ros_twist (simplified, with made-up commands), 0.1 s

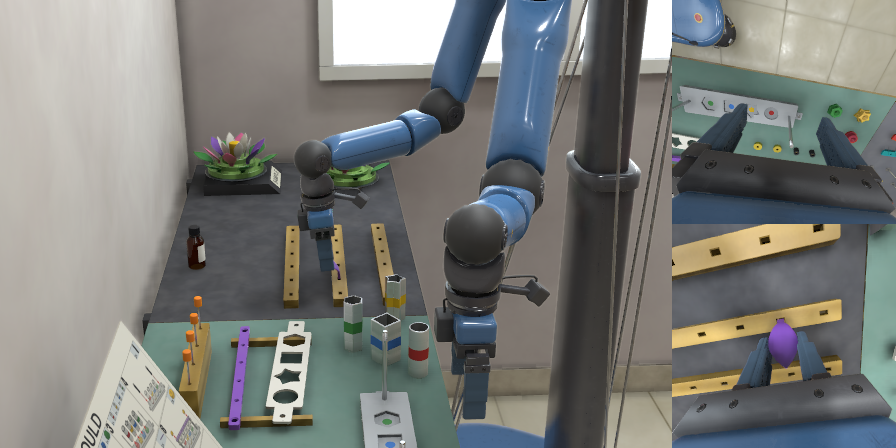R 436 4 883, -10 0 -99, -1 100 0, 36. L 256 699 1028, 0 0 -100, 0 100 0, 94. Base. Camera 446 1746 1729, -2 -92 -40, -100 2 -1

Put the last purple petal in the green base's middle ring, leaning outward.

right_twist: {linear: {x: 0.001, y: 0.001, z: 0.205}, angular: {x: 0.03, y: -0.13, z: -0.26}}
right_gripper: {position: 0.035}
left_twist: {linear: {x: 0.000, y: 0.000, z: 0.000}, angular: {x: 0.00, y: 0.00, z: 0.00}}
left_gripper: {position: 0.094}
cmd_vel: {linear: {x: 0.000, y: 0.000}, angular: {z: 0.00}}
